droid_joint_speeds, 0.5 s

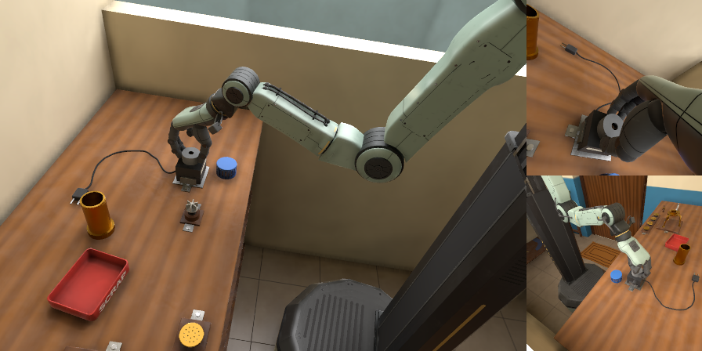R joints 2 12 97 -4 -73 5, 657 -10 82, -1 -1 -100, 99 -12 0, 39, tips 20 27 148, 31 84 150, 9 85 150, -13 51 68. Torso joints 742. Camera 332 671 704, 13 -73 -67, -95 -28 11

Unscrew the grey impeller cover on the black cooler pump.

[0.29, 0.17, -0.24, 0.89, -0.20, -1.46, 0.79, 0.000, 0.000, 0.000, 0.000, 0.000, 0.000, 0.000, 0.000, 0.000, 0.000, 0.000, 0.000, 0.000]
